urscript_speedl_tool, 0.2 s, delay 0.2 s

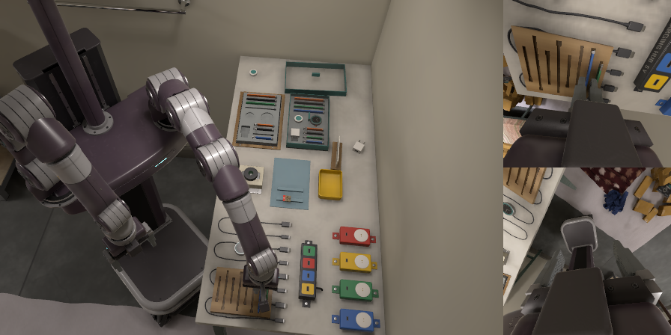R -308 1093 438, 0 100 0, -75 0 -66, 94. L 22 1269 401, 0 100 1, 99 1 -10, 10. Base. Camera 2146, 0 84 54, 100 0 0

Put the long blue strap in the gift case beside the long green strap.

speedl(in_tool([0.000, 0.000, 0.000, 0.00, 0.00, 0.00]), a=5) # right
rq_move(0) # right
speedl(in_tool([-0.002, -0.001, 0.004, 0.00, 0.00, 0.00]), a=5) # left
rq_move(228) # left
set_base([0.000, 0.000, 0.00])
